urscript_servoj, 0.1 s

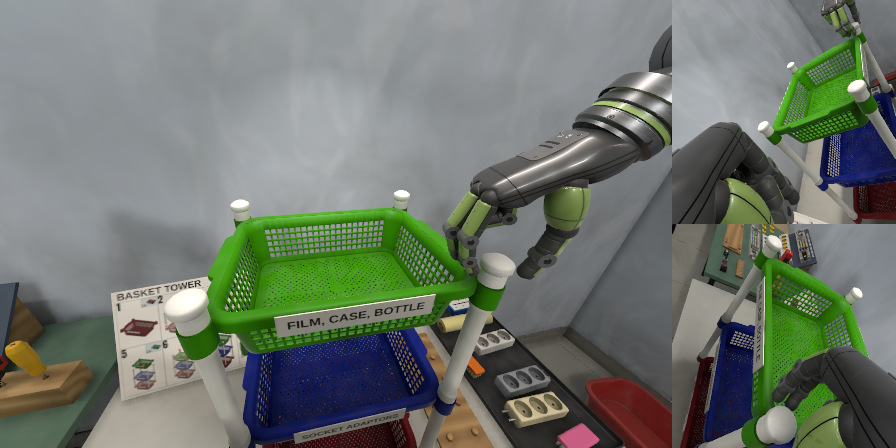R joints 131 65 -76 110 136 -91 -7, 294 -204 578, 0 -1 -100, 34 94 -1, 40, tips 15 18 124, 24 72 125, 6 73 125, -10 42 56, -22 41 52. L joints 117 78 -53 94 134 -100 -13, 297 333 636, 15 -27 -95, -49 82 -30, 0, tips 21 -44 80, 18 -47 124, 6 -44 74, -10 -40 66, -22 -39 59. Torso joints 464. Base. Head -6 26. Camera 113 -9 724, 89 -9 -44, -10 -99 0
servoj([2.2798, 1.1314, -1.3338, 1.9217, 2.3687, -1.5903, -0.1147]) # right
rq_move(150) # right
set_thumb([0.015, 0.018, 0.124]) # right
set_index([0.024, 0.072, 0.125]) # right
set_middle([0.006, 0.073, 0.125]) # right
set_ring([-0.010, 0.042, 0.056]) # right
set_little([-0.022, 0.041, 0.052]) # right
servoj([2.0359, 1.3684, -0.9172, 1.6474, 2.3406, -1.7492, -0.2286]) # left
rq_move(255) # left
set_thumb([0.021, -0.044, 0.080]) # left
set_index([0.018, -0.047, 0.124]) # left
set_middle([0.006, -0.044, 0.074]) # left
set_ring([-0.010, -0.040, 0.066]) # left
set_little([-0.022, -0.039, 0.059]) # left
set_torso([0.464])
set_base([0.000, 0.000, 0.0000])
set_head([-0.1051, 0.4552])

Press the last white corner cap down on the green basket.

servoj([2.2845, 1.1271, -1.3296, 1.9140, 2.3723, -1.5970, -0.1116]) # right
rq_move(55) # right
set_thumb([0.015, 0.002, 0.124]) # right
set_index([0.024, 0.092, 0.125]) # right
set_middle([0.006, 0.092, 0.125]) # right
set_ring([-0.010, 0.040, 0.063]) # right
set_little([-0.021, 0.039, 0.058]) # right
servoj([2.0354, 1.3670, -0.9163, 1.6538, 2.3407, -1.7444, -0.2230]) # left
set_thumb([0.022, -0.045, 0.081]) # left
set_little([-0.022, -0.038, 0.060]) # left
set_base([0.000, 0.000, -0.0003])
